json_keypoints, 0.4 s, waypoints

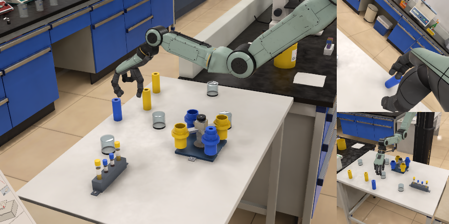R 772 289 985, -2 0 -100, 86 51 -2, 58, tips 19 18 148, 31 95 150, 8 95 149, -13 48 80. Base. Camera -586 1250 1755, 68 -58 -46, -66 -75 -3
{"arm": {"points": [774.3, 289.4, 1104.8, 738.8, 268.8, 985.5, 805.7, 308.9, 984.2], "thumb": [19.0, 17.6, 148.4], "index": [30.9, 94.8, 149.8], "middle": [7.9, 94.5, 149.5], "ring": [-13.3, 48.5, 79.7]}, "base": [0.0, 0.0, 0.000]}

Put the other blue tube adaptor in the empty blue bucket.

{"arm": {"points": [785.6, 291.1, 1089.4, 751.5, 271.8, 969.4, 819.3, 310.8, 969.4], "thumb": [19.0, 17.5, 148.4], "index": [30.5, 94.7, 150.1], "middle": [7.8, 95.4, 149.7], "ring": [-13.3, 48.5, 79.8]}, "base": [0.2, 0.0, 0.000]}
